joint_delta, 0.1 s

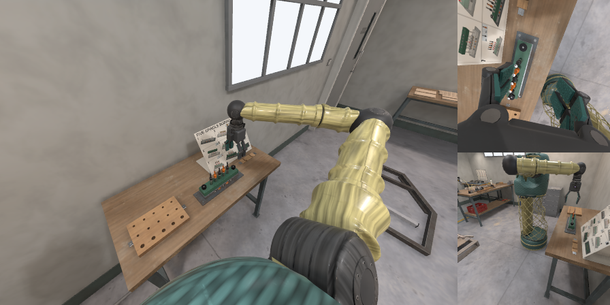R joints 139 84 41 120 -86 -87 -57, 559 -498 1090, 0 1 -100, -100 -2 0, 80. Torso joints 750. Base. Camera 113 -58 1608, 57 -51 -64, -66 -75 0

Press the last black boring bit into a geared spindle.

R506506502505503486501500 B500500500
